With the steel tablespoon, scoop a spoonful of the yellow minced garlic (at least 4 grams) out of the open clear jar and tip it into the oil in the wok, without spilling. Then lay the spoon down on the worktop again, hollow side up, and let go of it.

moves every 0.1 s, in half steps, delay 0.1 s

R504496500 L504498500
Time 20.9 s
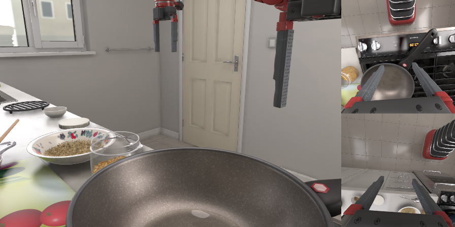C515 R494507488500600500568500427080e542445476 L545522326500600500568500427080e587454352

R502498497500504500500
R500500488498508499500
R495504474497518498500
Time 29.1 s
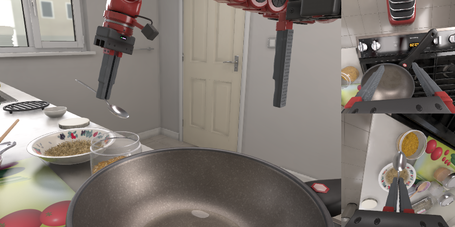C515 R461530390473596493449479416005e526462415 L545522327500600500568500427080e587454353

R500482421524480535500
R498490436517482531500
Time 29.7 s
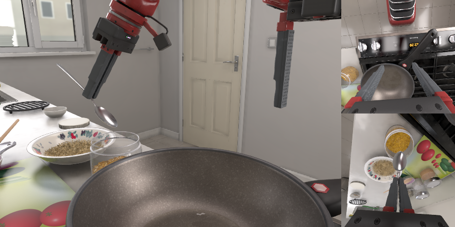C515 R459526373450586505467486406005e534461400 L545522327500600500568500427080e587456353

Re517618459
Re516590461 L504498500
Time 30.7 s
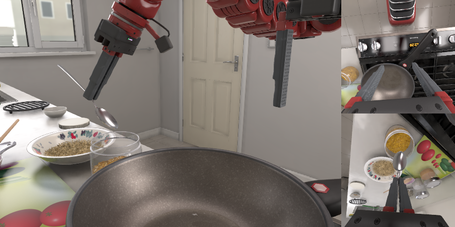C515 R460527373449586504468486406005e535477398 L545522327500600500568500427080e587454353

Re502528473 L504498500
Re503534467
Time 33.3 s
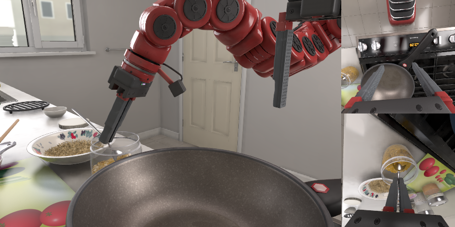C515 R467547369455589501467485407005e544501382 L545522327500600500568500427080e587454353

R492474509494510471500
R492482509496514463500
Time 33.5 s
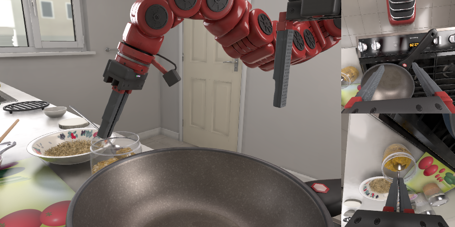C515 R466545370461592500465485408005e539496386 L545522326500600500568500427080e587454353

R492480514496518463500
R495478513493520468500
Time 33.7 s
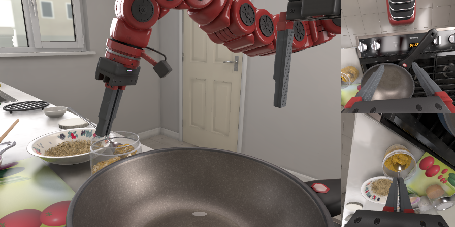C515 R465544371471596502460489409005e531490390 L545522327500600500568500427080e587454353

R497478512493518475500e442390501 Le497498494
R503476506490518478500e457400491 Le497498494
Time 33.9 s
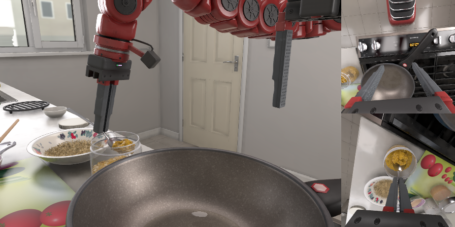C515 R464542372480598501454492412005e524480392 L544522327500600500568500427080e587454353

R506478506483518481500e468422491
R509478505479520485500e480446502 Le498500496
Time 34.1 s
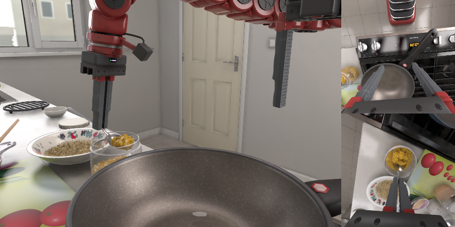C515 R463541373486599500449493414005e520472392 L545522327500600500568500427080e587454353

R507480511475520488500e486476529
R508488514471522490500
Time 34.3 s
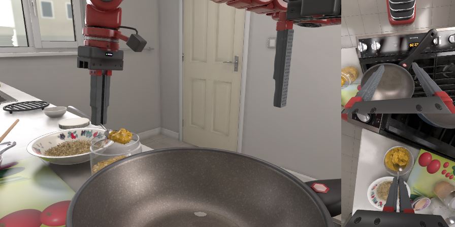C515 R464540373490599494444490418005e518467392 L545522326500600500568500427080e587453353

R505482515469522494500
R510486510471520497500
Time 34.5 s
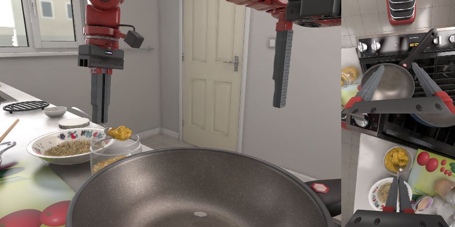C515 R463539374492599486438485423005e517464396 L544522327500600500568500427080e587454353

R510488506479514500500
hold
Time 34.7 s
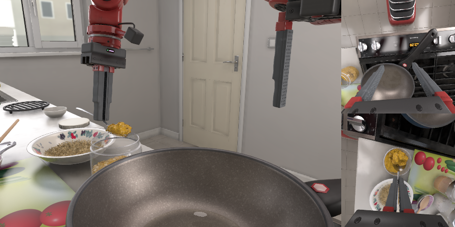C515 R464538375492597479434479428005e517458400 L545522327500600500568500427080e587454353

hold
hold
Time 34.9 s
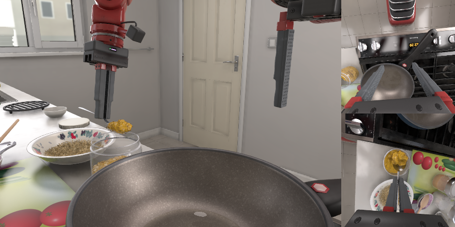C515 R465537375492597476432477430005e517455402 L545522326500600500568500427080e587454353

hold
hold
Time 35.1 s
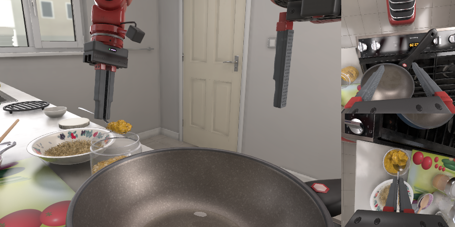C515 R464538375492597476432477430005e517455402 L545522326500600500568500427080e587454352

hold
R503496502
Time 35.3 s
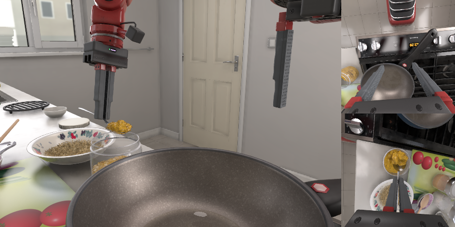C515 R464538375492597476432477430005e517455402 L545522326500600500568500427080e587454353

Re502668536
Re502668536
R503498502
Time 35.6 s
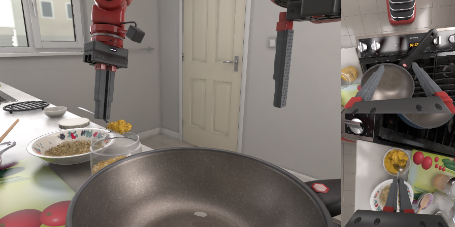C515 R464537375492597476432477430005e517455402 L545522327500600500568500427080e587454353

Re502664532
hold
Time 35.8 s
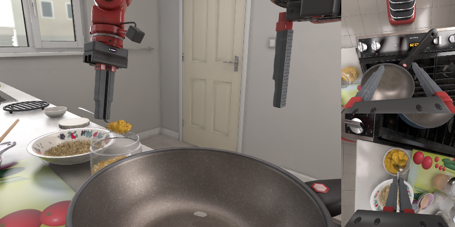C515 R464538375492597476432477430005e517455402 L545522327500600500568500427080e587454353

hold
R521492487
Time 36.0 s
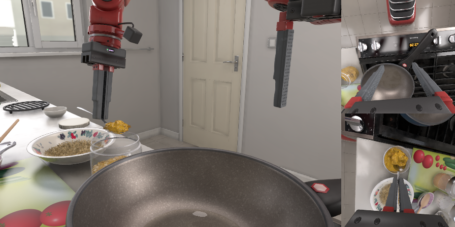C515 R462538377492597478432478430005e516460403 L545522326500600500568500427080e587454353

R535488479494498499500e514574515
R541486466498494496500e509494501
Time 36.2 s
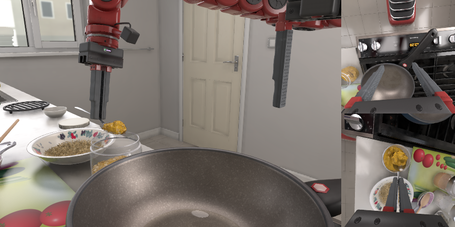C515 R463538376492597478433478429005e517472405 L544522327500600500568500427080e587454353

R543480453502490492500e503440483
R553476436504486493500e505440464 Le498502496
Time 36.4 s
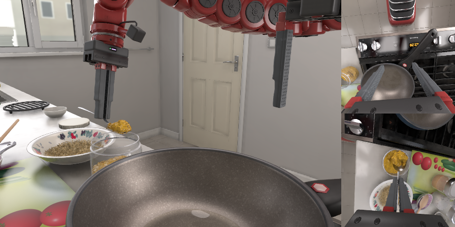C515 R465537374491597476433477430005e518475406 L545522327500600500568500427080e587454353

R559472419504484493500
R565468404502478492500
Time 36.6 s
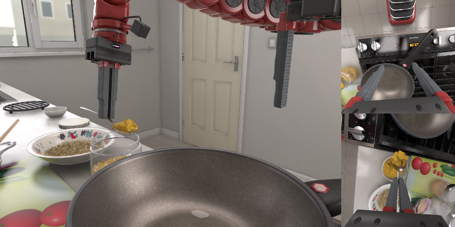C515 R469536369495597477435480427005e518471404 L545522326500600500568500427080e587455353

R569474397502474492500 L504498500
R566476390500470496500
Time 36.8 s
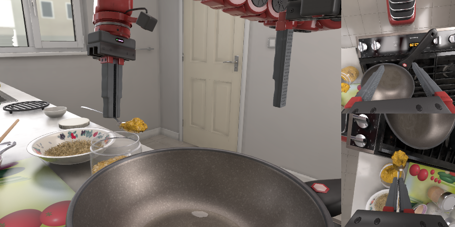C515 R474533362498598478439481423005e520467399 L545522327500600500568500427080e587454352

R559478386499466502500
R551480389494464510500
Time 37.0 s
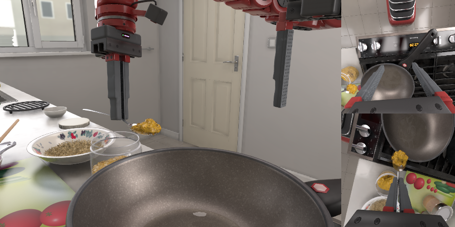C515 R479532353502598478445483418005e521464393 L545522326500600500568500427080e587454353

R546486393491462516500
R537490404485462521500
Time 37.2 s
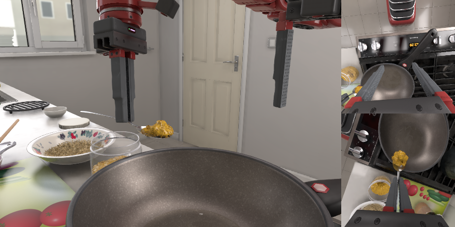C515 R483530343503598478454482413005e523463386 L545522326500600500568500427080e587454353

R529492415482462527500 L503498502
R524494431480466530500
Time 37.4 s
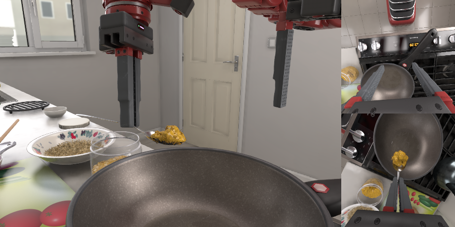C515 R486529335500597475465477409005e525465383 L545522326500600500568500427080e587454353

R521494440476470533500e539544516
R518492450475472534500e545550519 Le498502496
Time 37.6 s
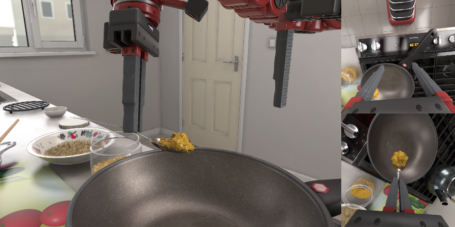C515 R488529329495595470476470408005e528471382 L545522327500600500568500427080e587454353

R518492457475474534500e551560516
R516492461474474536500e562588501
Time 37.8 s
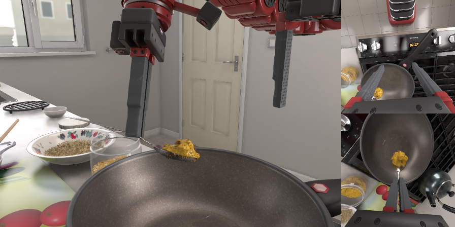C515 R489529324489592463487462408005e532474384 L544522327500600500568500427080e587454353

R514486464473476538500e574592485
R513486470474480536500e581592464 L504498500
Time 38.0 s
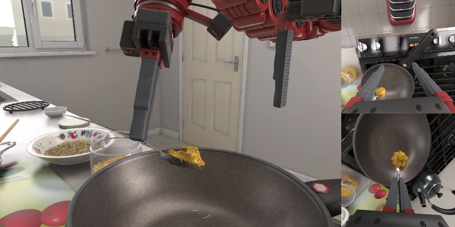C515 R490529322484589458495457410005e537480384 L545522327500600500568500427080e587455353

R510486478476482533500e585584450
R511492485476484533500e580578447
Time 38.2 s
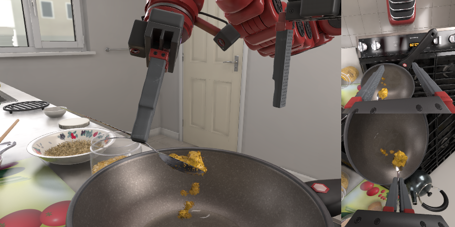C515 R491527318477582448510449415005e544488382 L544522326500600500568500427080e587455353

R513496486478484534500e575576447
R514498487479484536500 L503498499
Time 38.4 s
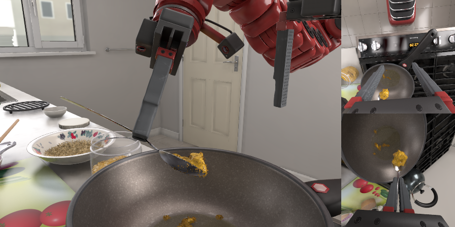C515 R491526316472576441518444419005e550494378 L545522327500600500568500427080e587455353

R514496487480484539500
R514492487479482541500
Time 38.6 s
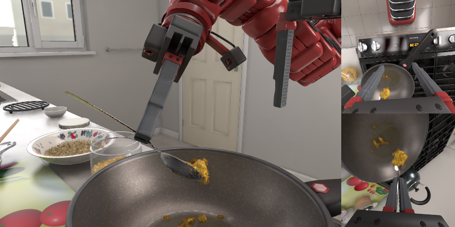C515 R492526316468569435527441424005e557500374 L545522327500600500568500427080e587455353

R516490488479482541500 L504498500
R517488491479482541500
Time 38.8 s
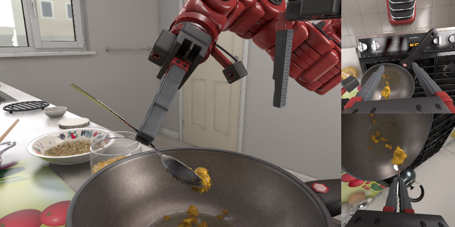C515 R493526315464561429538440429005e562505372 L545522326500600500568500427080e587455353

R517488491480482542500
R516488493482482543500
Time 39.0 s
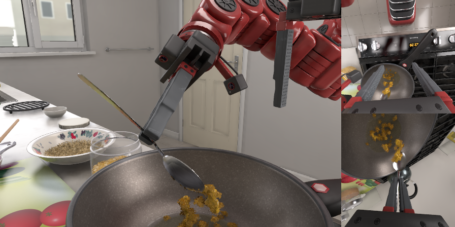C515 R494525314462552424548441435005e566508372 L545522326500600500568500427080e587455353

R517488494484480544500e507590527
R517488494486482545500
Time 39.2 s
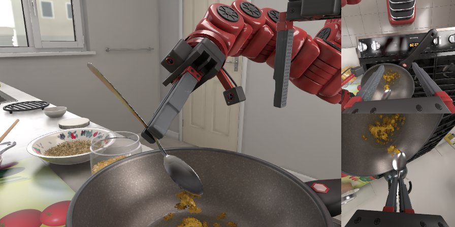C515 R495524313460543419558444441005e569512372 L545522326500600500568500427080e587455353

R518484497488482544500
R518484497490484541500
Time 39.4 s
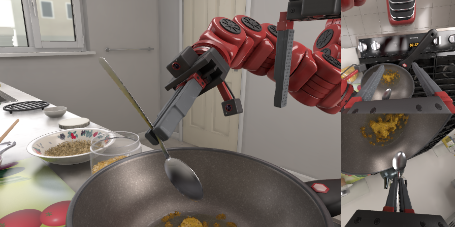C515 R496524313460536416567449446005e569520374 L545522326500600500568500427080e587455353

R515490497495488529500
R511494497498492520500
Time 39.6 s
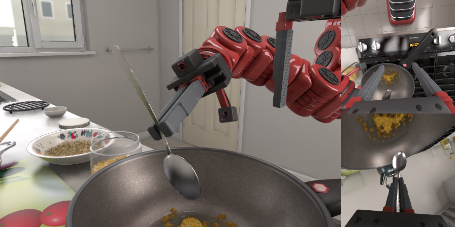C515 R497523313460528413576456451005e570524377 L544522327500600500568500427080e587455353

hold
R505498499500498504500
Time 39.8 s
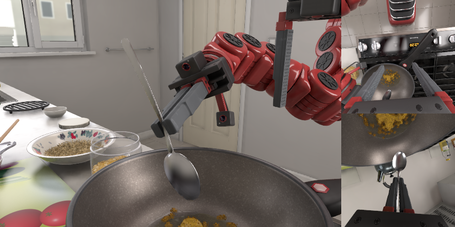C515 R498522312460524411580461454005e571526377 L545522327500600500568500427080e587455353

hold
hold
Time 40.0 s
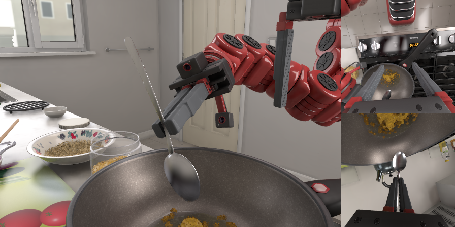C515 R498523312461524411581463454005e571527378 L545522326500600500568500427080e587455353

hold
hold
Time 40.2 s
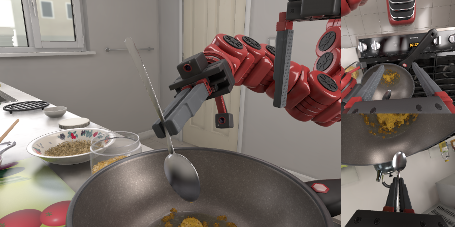C515 R498523312461523411581463454005e571527378 L545522326500600500568500427080e587455353

hold
R504498498
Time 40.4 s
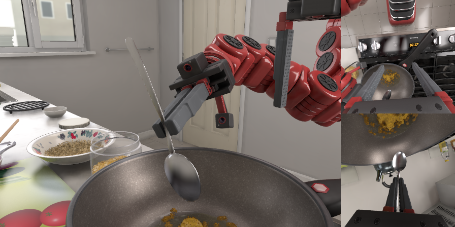C515 R498523312461523411581463454005e571527378 L545522327500600500568500427080e587455353

hold
hold
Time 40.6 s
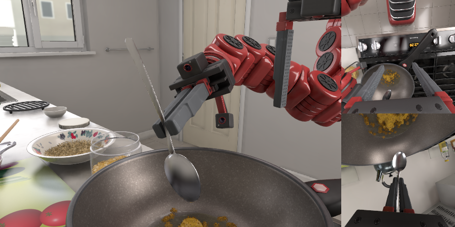C515 R498523312461523411581463454005e571527378 L545522327500600500568500427080e587455353

R503496499
R503496499
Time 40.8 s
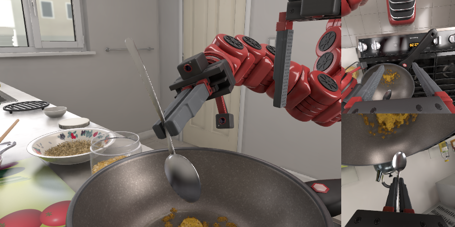C515 R498523312461523411581463454005e571527377 L545522327500600500568500427080e587455353

hold
hold
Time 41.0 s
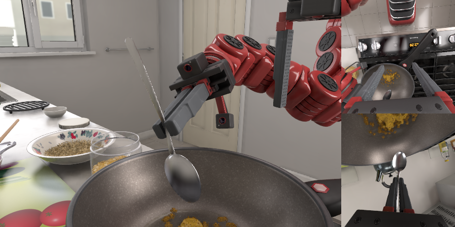C515 R498523312461523411581463454005e571527377 L545522327500600500568500427080e587455353

R499496506500502496500
R495494513501506491500
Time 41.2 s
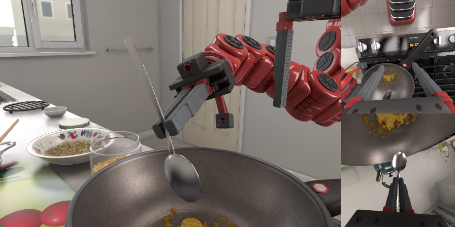C515 R498523312461523411581463454005e571527377 L545522327500600500568500427080e587455353

R487492527502512480500
R482490536504518472500
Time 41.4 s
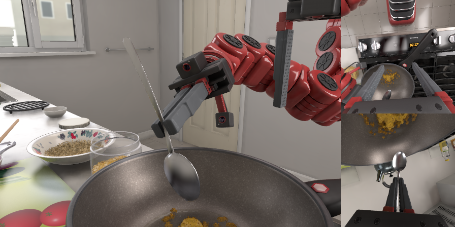C515 R498522313460524411580461454005e570526378 L545522327500600500568500427080e587455353

R475490543507522465500
R472490548508526463500
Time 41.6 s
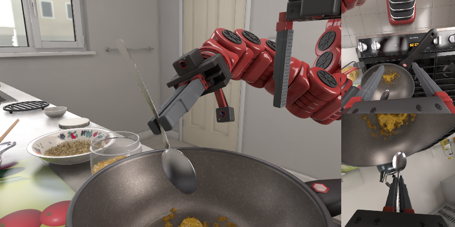C515 R496522315459528413575456450005e570524377 L545522327500600500568500427080e587455353

R471490550509526461500
R473492551509526461500
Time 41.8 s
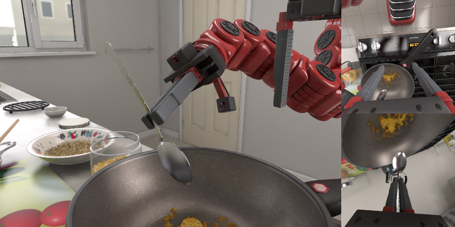C515 R494522319456534417566450444005e568521377 L545522327500600500568500427080e587455353

R475496550511526460500
R477500551513526461500
